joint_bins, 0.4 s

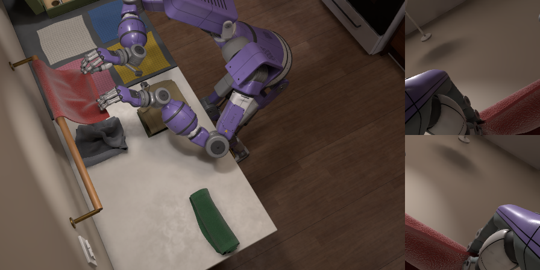R joints 114 43 -88 117 -36 -71 102, 635 -76 1176, 98 12 -15, 15 0 99, 0, tips 16 42 124, 21 52 126, 3 49 127, -12 47 121. L joints 78 29 -44 116 -40 -49 72, 637 72 1176, 98 -13 -14, -14 0 -99, 0, tips 15 -42 124, 22 -49 125, 3 -47 125, -13 -47 122. Torso joints 374. Base. Camera 652 892 2415, -20 -39 -90, -89 47 0

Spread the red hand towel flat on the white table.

153 133 148 152 199 119 92 0 128 128 128 128 128 128 128 128 128 128 128 128 163 133 130 152 203 80 88 0 128 128 128 128 128 128 128 128 128 128 128 128 128 128 128 128
